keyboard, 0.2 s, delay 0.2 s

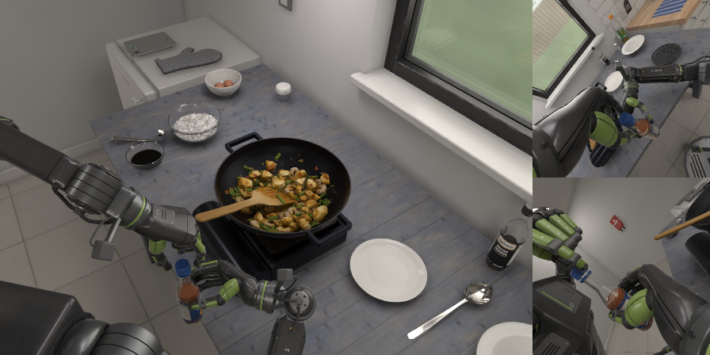R -163 759 460, -92 2 -40, -40 -6 92, 38, tips 15 16 124, 20 69 125, 4 69 126, -13 68 122, -28 63 109. L -163 659 459, 0 100 0, -99 0 -14, 24, tips 15 -20 125, 15 -74 125, 7 -43 74, -10 -40 66, -21 -39 59. Camera 984, -1 69 72, 100 1 0

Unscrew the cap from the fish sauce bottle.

R> a1 q9 x15 L> e6
